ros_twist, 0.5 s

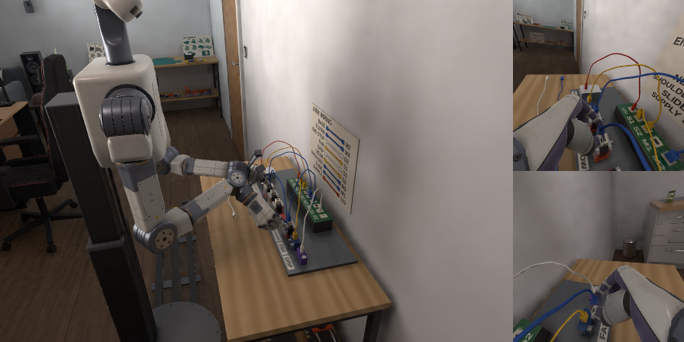R 486 -143 133, 71 0 -71, 0 -100 0, 4, tips 13 33 124, 16 59 126, 7 45 63, -10 43 56, -22 42 51. L 511 167 123, 71 0 -70, 0 -100 0, 3, tips 8 -34 124, 16 -59 125, 7 -45 63, -10 -43 56, -22 -42 51. Base. Camera 213 -1037 850, 18 86 -48, 97 -22 -4

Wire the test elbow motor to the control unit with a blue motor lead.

right_twist: {linear: {x: 0.000, y: 0.000, z: 0.000}, angular: {x: 0.00, y: 0.00, z: 0.00}}
right_gripper: {position: 0.000}
right_thumb: {thumb_x: 0.000, thumb_y: 0.000, thumb_z: 0.000}
right_index: {index_x: 0.000, index_y: 0.000, index_z: 0.000}
right_middle: {middle_x: 0.000, middle_y: 0.000, middle_z: 0.000}
right_ring: {ring_x: 0.000, ring_y: 0.000, ring_z: 0.000}
right_little: {little_x: 0.000, little_y: 0.000, little_z: 0.000}
left_twist: {linear: {x: 0.017, y: -0.001, z: -0.007}, angular: {x: -0.15, y: 0.02, z: 0.33}}
left_gripper: {position: 0.000}
left_thumb: {thumb_x: 0.000, thumb_y: 0.000, thumb_z: 0.000}
left_index: {index_x: 0.000, index_y: 0.000, index_z: 0.000}
left_middle: {middle_x: 0.000, middle_y: 0.000, middle_z: 0.000}
left_ring: {ring_x: 0.000, ring_y: 0.000, ring_z: 0.000}
left_little: {little_x: 0.000, little_y: 0.000, little_z: 0.000}
cmd_vel: {linear: {x: 0.000, y: 0.000}, angular: {z: 0.000}}
